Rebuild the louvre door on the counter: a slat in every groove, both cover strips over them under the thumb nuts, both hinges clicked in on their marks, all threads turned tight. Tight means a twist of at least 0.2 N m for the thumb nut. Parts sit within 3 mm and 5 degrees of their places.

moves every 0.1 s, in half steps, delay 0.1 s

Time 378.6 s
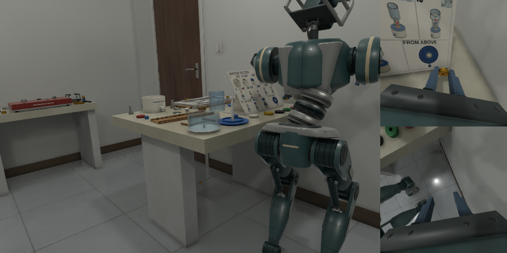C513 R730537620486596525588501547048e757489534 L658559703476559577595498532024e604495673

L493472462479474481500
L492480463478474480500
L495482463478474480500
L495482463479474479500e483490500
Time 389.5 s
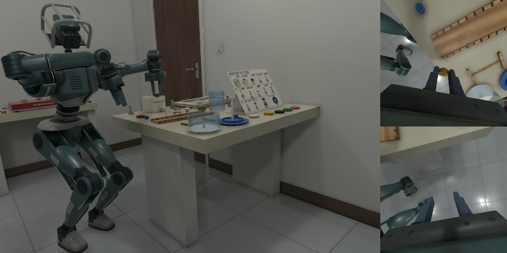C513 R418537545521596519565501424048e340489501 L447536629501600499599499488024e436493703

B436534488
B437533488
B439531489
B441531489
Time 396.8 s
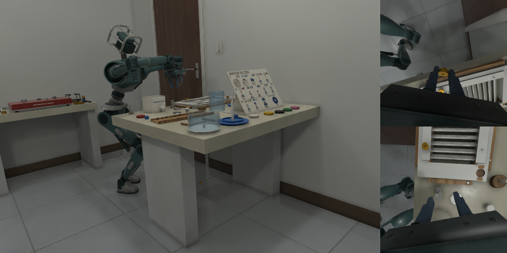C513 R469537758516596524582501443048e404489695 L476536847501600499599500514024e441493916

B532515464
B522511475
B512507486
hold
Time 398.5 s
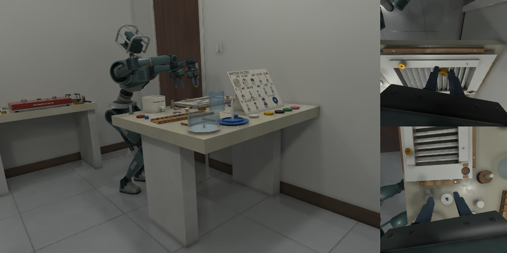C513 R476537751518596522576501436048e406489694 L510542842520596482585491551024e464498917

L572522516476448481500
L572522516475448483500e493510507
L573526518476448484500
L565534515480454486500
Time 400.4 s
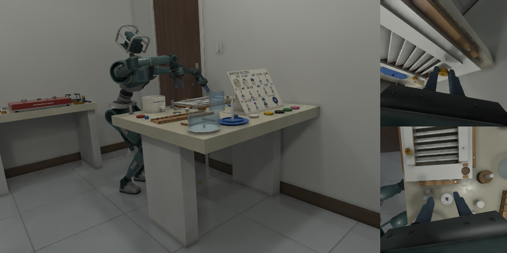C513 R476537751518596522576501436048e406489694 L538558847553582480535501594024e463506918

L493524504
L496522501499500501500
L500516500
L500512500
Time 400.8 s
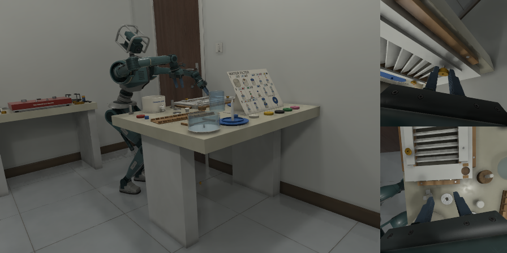C513 R476537751518596522576501436048e406489694 L536563848553582479535501594024e462508919

L500510500
hold
hold
L501504501500500500510
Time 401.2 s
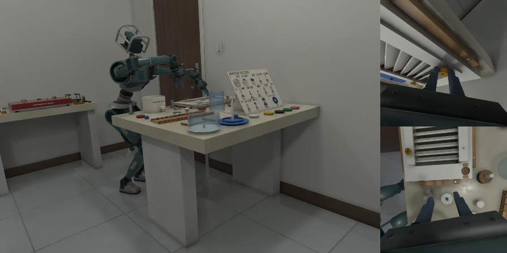C513 R476537751518596522576501436048e406489694 L536564848553582479535502594024e462508919

L501504501500500500509
hold
hold
hold
L501500499501500504500
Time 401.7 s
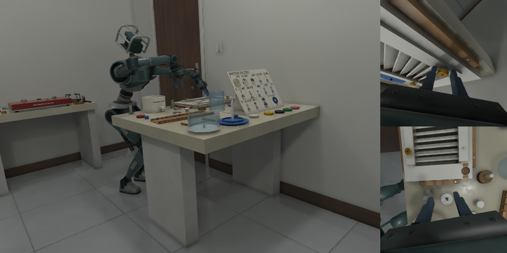C513 R476537751518596522576501436048e406489694 L536564848553582479535502594033e462509919

L501502499504498510500
L501502499508498520500
L500504500511500528500
L500502500514502534500e532482458
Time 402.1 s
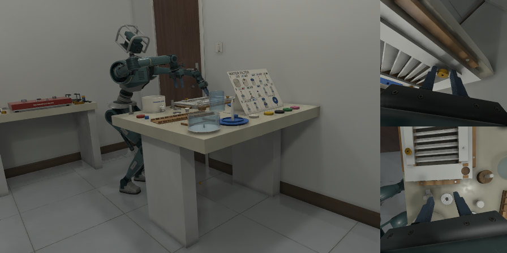C513 R476537751518596522576501436048e406489694 L537565848544588483534501594033e464508916

L500504500515500536500
L500502500515500536500
L499502499514500537500
L500500500511500531500
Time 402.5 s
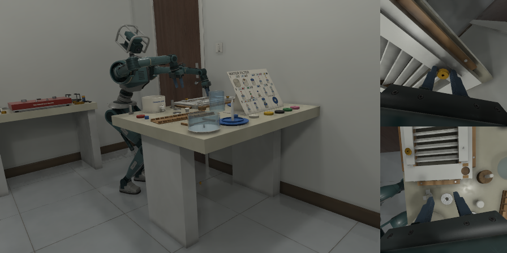C513 R476537751518596522576501436048e406489694 L537566848520598492534500594033e471506906

L499500499510500527500
L499500501508500520500
L500500500506500511500
L500502500503500506500
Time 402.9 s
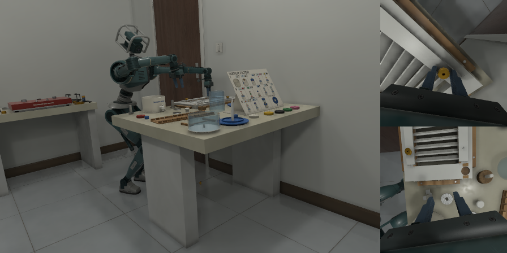C513 R476537751518596522576501436048e406489694 L536566848502600498534501594033e476505896

hold
hold
hold
L501500501500528500467
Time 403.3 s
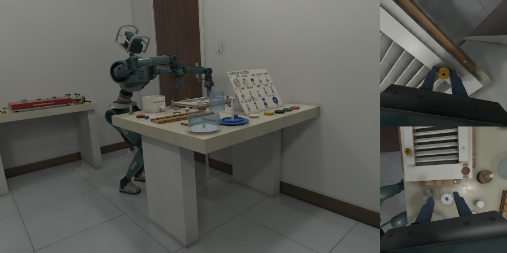C513 R476537751518596522576501436048e406489694 L536566848501600499534501594033e477505894

L501500501501560501500
L500500500501586501500
L500500500500598500500e501498499
L500500500500604500500
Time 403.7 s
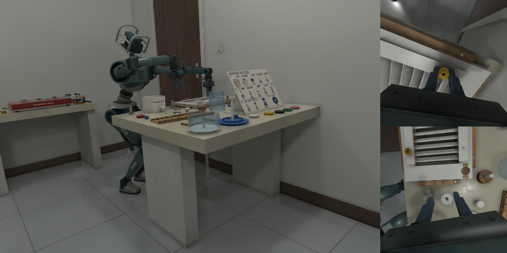C513 R476537751518596522576501436048e406489694 L536566848500600499572500569024e477506894

L500500500500604500500
L500500500500604500500
L500500500500606500500e501496499
L500500500500606500500
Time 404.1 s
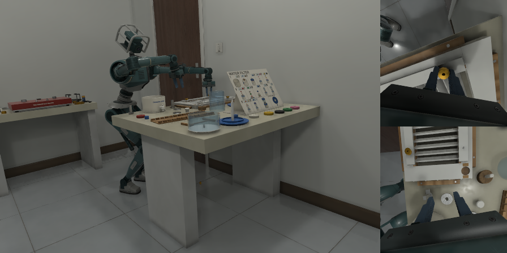C513 R476537751518596522576501436048e406489694 L536566848500600499600500502024e477506894

L500500500500606500500
L500500500501606501500
L500500500501604501500e500496500
L500500500500604500500
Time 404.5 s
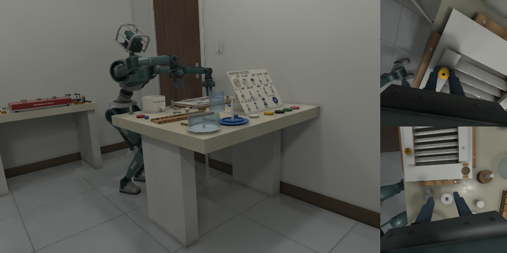C513 R476537751518596522576501436048e406488694 L536566848500600499573499432024e477506894

L500500500501606501500
L500500500503606500500
L500500500501602499500e501498499
L500500500500592500500
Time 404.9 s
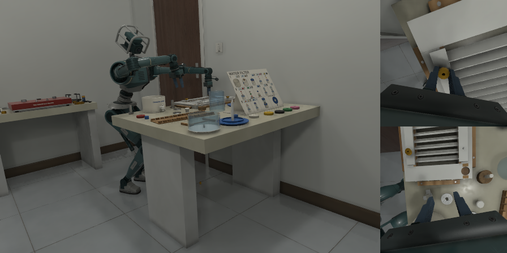C513 R476537751518596522576501436048e406490694 L536566848501600499507499400024e477506894

L500498500500570500510
L500498500500514500509
L500498500500456500500
L501500501500414500500e500492500
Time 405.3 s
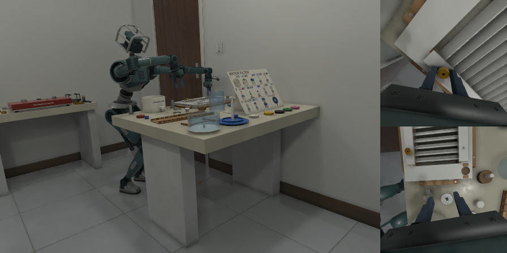C513 R476537751518596522576501436048e406489694 L536566848501600499477499403033e477506894

L500502500500394500500
L500500500500388500500
L500500500500388500500
L500500500500386500500
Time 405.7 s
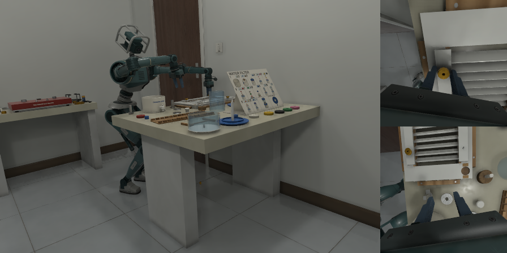C513 R476537751518596522576501436048e406490694 L536566848501600499549499413033e477505894

L500500500500386500500e499494501
L500500500500388500500
L500500500500386500500
L500500500500386500500
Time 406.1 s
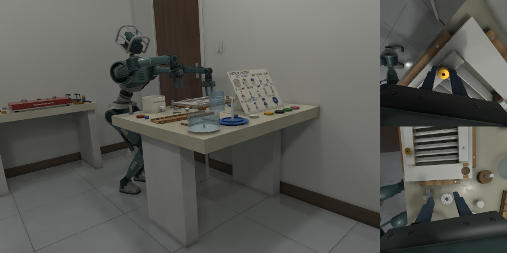C513 R476537751518596522576501436048e406490694 L537566848500600499597499476033e477505894

L500500500500386500500
L500500500500388500500e499494501
L500500500500388500500
L500498500500386497500
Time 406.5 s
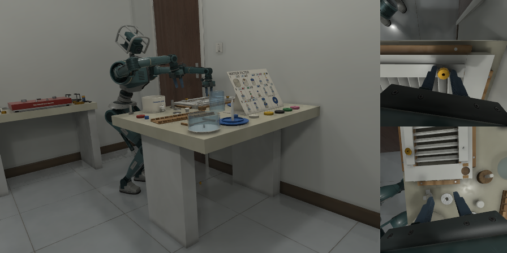C513 R476537751518596522576501436048e406490694 L537566848500600499584500554033e477505894

L500500500500386500500
L500502500500388500500
L500500500500388500500e499496499
L500500500499386499500
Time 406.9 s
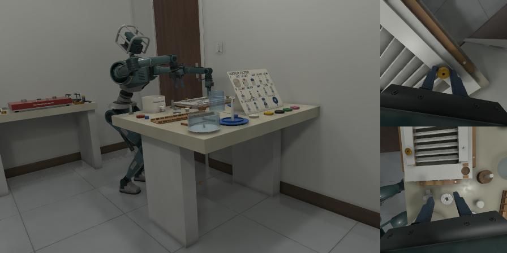C513 R476537751518596522576501436048e406490694 L537566848500600500519500598033e477506894

L500500500499386499500
L500504500500386500500e501504499
L500500500500388500500
L500498500499388499500
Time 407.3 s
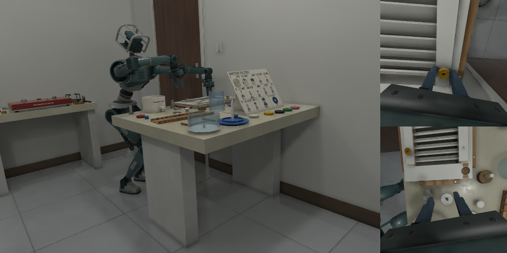C513 R476537751518596522576501436048e406489694 L537566848500600500441500581033e477506894

L500498500499388499500e499492504
L500500500500400500500
L500500500500418500500
L500500500500452500500
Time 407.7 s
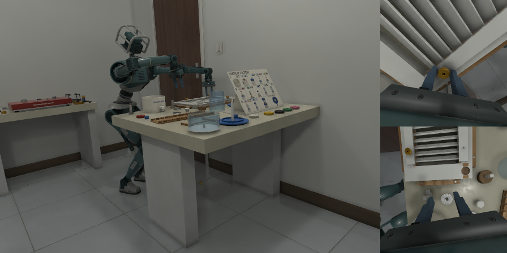C513 R476537751518596522576501436048e406490694 L537566848500600499402501519033e477505894

L500500500500482500500
hold
L500500500500500500500
L500500500500506500467
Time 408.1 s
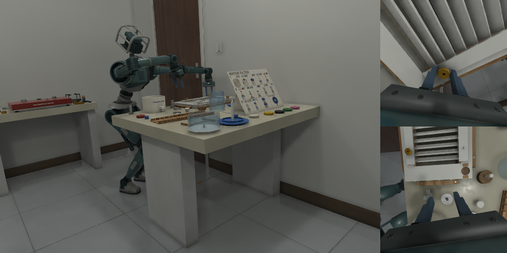C513 R476537751518596522576501436048e406490694 L537566848500600499400500505033e477505894

L500500500500532500500
L500500500500562500500
L500500500500590500500
L500500500500604500500e501498499
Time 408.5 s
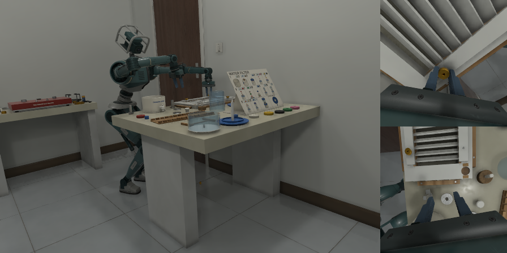C513 R476537751518596522576501436048e406490694 L536566848500600499406501534024e477506894

L500500500500612500500
L500500500500614500500
L500500500501612501500
L500500500501612501500e500494500
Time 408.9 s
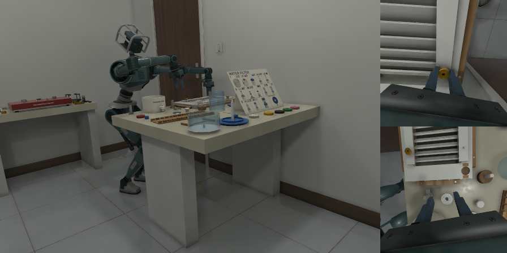C513 R476537751518596522576501436048e406489694 L536566848501600499468501595024e477506894

L500500500501614501500
L500500500503614500500
L500500500501614499500
L500500500500614500500e500496497
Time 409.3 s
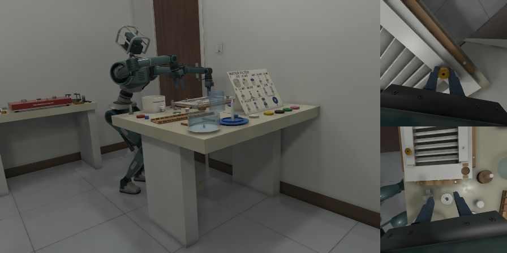C513 R476537751518596522576501436048e406490694 L536566848501600499538501592024e477506894

L500500500501612501500
L500500500503612500500
L500502500500614500500
L500502500500614500500
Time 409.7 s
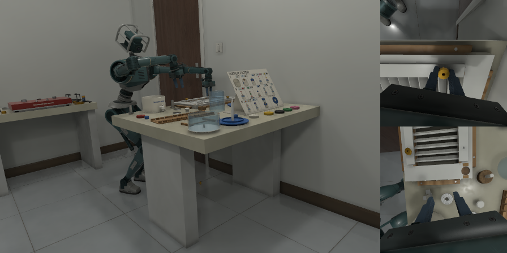C513 R476537751518596522576501436048e406489694 L536566848500600499593500536024e477505894

L500502500500612500500e503498497
L500502500501614501500
L500502500501614499500
L500502500500614500500
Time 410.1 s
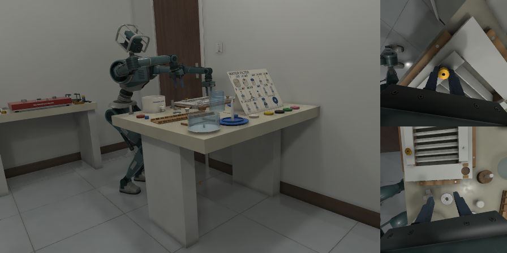C513 R476537751518596522576501436048e406489694 L536566848500600499590499457024e477505894

L500502500501612501500e500494500
L500502500501614501500
L500502500501614501500
L500502500500610500500
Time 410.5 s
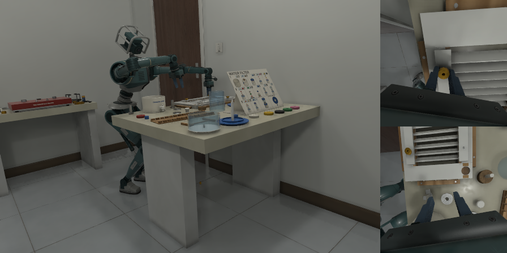C513 R476537751518596522576501436048e406490694 L537566848500600499530499405024e477505894

L500502500500598500500
L500502500501578501510e501496496
L500502500500518500509
L500502500500456500500
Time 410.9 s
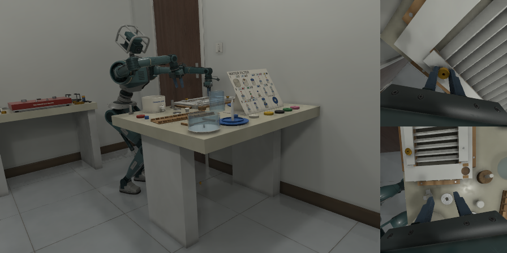C513 R476537751518596522576501436048e406490694 L537566848500600499469499405030e477506894

L499500501500414500500
L500498500500394500500e501498499
L500498500500388500500
L501500499501386499500
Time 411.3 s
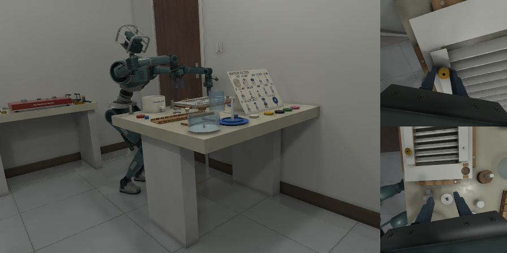C513 R476537751518596522576501436048e406489694 L536566848500600499531499405033e477506894

L500500500501386499500e499496501
L500500500499386499500
L501498501499388499500
L500500500500386500500
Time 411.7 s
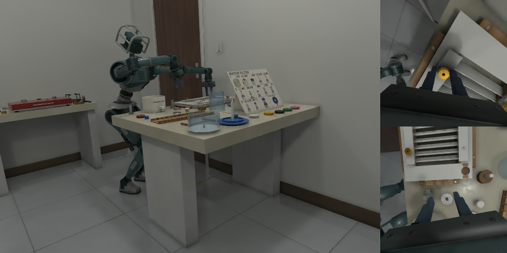C513 R476537751518596522576501436048e406490694 L536566848501600499590499457033e477505894

L500500500500386500500e500496500
L500500500500388500500
L500498500499388499500
L500500500499386499500
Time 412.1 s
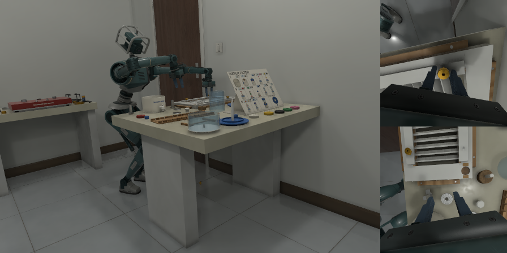C513 R476537751518596522576501436048e406490694 L537566848500600500593500536033e477505894

L500502500500386500500e499500499
L500502500500386500500
L500500500500386500500
L500502500499386499500e500496503
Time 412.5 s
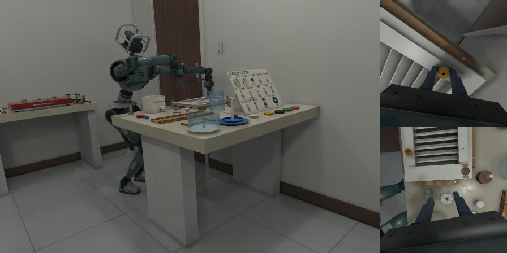C513 R476537751518596522576501436048e406489694 L536566848501600500537500593033e477505894

L500498500499388499500
L500498500500388500500
L500500500500386500500
L500502500500386500500
